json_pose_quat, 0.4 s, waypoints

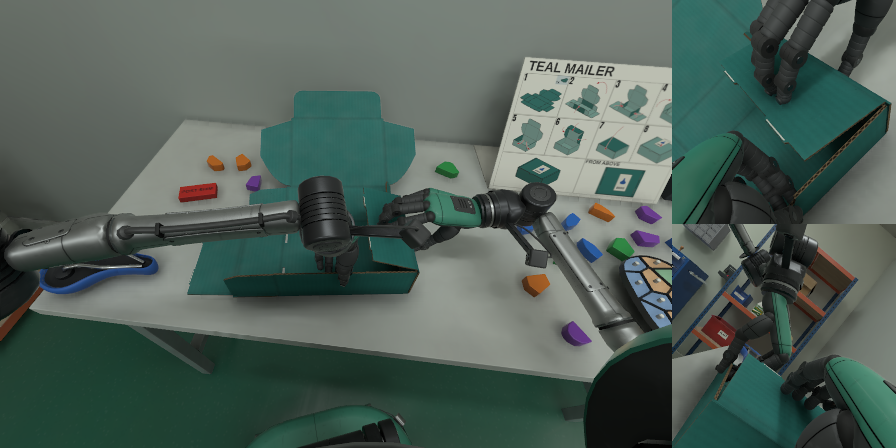R 403 -216 89, 15 64 -75, 14 74 66, 77, tips 15 2 124, 21 92 125, 4 95 125, -13 91 122, -27 93 108. L 362 -97 69, -26 5 -96, -89 37 26, 0, tips 17 -37 124, 21 -51 124, 5 -49 123, -11 -45 120, -27 -50 110. Base. Head -13 44. Camera 133 -18 508, 61 -16 -78, -22 -97 3
{"right": {"position": [0.403, -0.216, 0.089], "rotation": [0.046, 0.092, 0.931, 0.349], "gripper": 0.077, "thumb": [0.015, 0.002, 0.124], "index": [0.021, 0.092, 0.125], "middle": [0.004, 0.095, 0.125], "ring": [-0.013, 0.091, 0.122], "little": [-0.027, 0.093, 0.108]}, "left": {"position": [0.362, -0.097, 0.069], "rotation": [0.092, 0.553, -0.823, -0.095], "gripper": 0.000, "thumb": [0.017, -0.037, 0.124], "index": [0.021, -0.051, 0.124], "middle": [0.005, -0.049, 0.123], "ring": [-0.011, -0.045, 0.120], "little": [-0.027, -0.050, 0.110]}, "base": [0.000, 0.000, 0.000], "head": [-0.225, 0.767]}

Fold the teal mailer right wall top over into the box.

{"right": {"position": [0.404, -0.216, 0.088], "rotation": [0.045, 0.092, 0.932, 0.348], "gripper": 0.075, "index": [0.021, 0.090, 0.125], "middle": [0.004, 0.092, 0.125], "ring": [-0.012, 0.092, 0.122]}, "left": {"position": [0.360, -0.096, 0.070], "rotation": [0.039, 0.558, -0.828, -0.039], "gripper": 0.001, "thumb": [0.017, -0.036, 0.124], "index": [0.022, -0.052, 0.124], "middle": [0.005, -0.050, 0.123], "ring": [-0.011, -0.046, 0.120], "little": [-0.027, -0.052, 0.110]}}
